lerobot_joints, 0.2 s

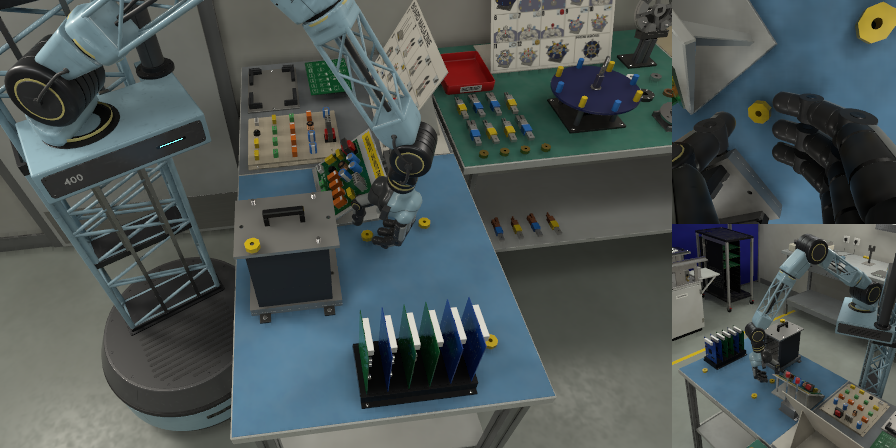R joints -50 53 -2 96 9 43 13, 475 496 45, -18 -10 -98, 86 48 -20, 40, tips 0 -65 176, 30 -2 169, 0 -2 169, -30 -2 169. Torso joints 630. Base. Camera 1076 29 928, -58 33 -75, 53 85 -4
{"j1.pos": -50.1, "j2.pos": 52.6, "j3.pos": -2.3, "j4.pos": 96.2, "j5.pos": 8.5, "j6.pos": 42.6, "j7.pos": 12.6, "grip.pos": 26, "thumb_x.pos": 0.0, "thumb_y.pos": -65.3, "thumb_z.pos": 175.6, "index_x.pos": 30.3, "index_y.pos": -2.2, "index_z.pos": 168.8, "middle_x.pos": 0.0, "middle_y.pos": -2.2, "middle_z.pos": 168.6, "ring_x.pos": -30.3, "ring_y.pos": -1.7, "ring_z.pos": 168.7, "t1.pos": 629.8, "forward.pos": 0.0, "left.pos": 0.0, "turn_left.pos": 0.0}

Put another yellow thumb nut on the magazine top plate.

{"j1.pos": -50.1, "j2.pos": 54.4, "j3.pos": -2.0, "j4.pos": 97.1, "j5.pos": 8.7, "j6.pos": 39.7, "j7.pos": 12.5, "grip.pos": 26, "thumb_x.pos": 0.0, "thumb_y.pos": -64.9, "thumb_z.pos": 175.5, "index_x.pos": 30.3, "index_y.pos": -1.8, "index_z.pos": 169.3, "middle_x.pos": 0.0, "middle_y.pos": -2.1, "middle_z.pos": 168.6, "ring_x.pos": -30.3, "ring_y.pos": -0.9, "ring_z.pos": 169.2, "t1.pos": 629.9, "forward.pos": 0.0, "left.pos": 0.0, "turn_left.pos": 0.0}
